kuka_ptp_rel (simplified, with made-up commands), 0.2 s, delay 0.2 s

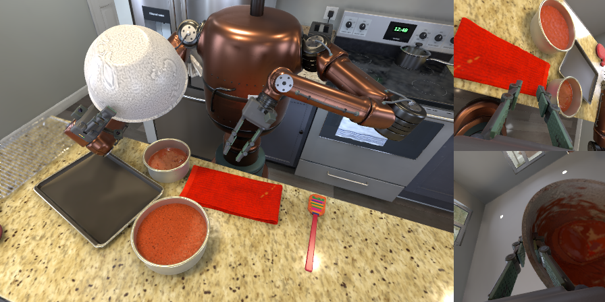R joints 31 40 -17 87 -5 54 96, 632 -210 365, 21 75 63, -96 6 26, 18. L joints 67 59 -50 133 -113 78 93, 447 54 136, 43 -36 -83, 2 -91 41, 37. Torso joints 424. Camera 1029 175 712, -70 -18 -70, -28 96 4

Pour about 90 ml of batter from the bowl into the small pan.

R: PTP_REL {A1 -0.08, A2 -0.74, A3 0.91, A4 0.00, A5 -0.26, A6 -0.47, A7 -1.68}
R: GRIP(0.5)
L: PTP_REL {A1 -0.03, A2 0.04, A3 0.01, A4 -0.01, A5 0.01, A6 -0.05, A7 -0.05}
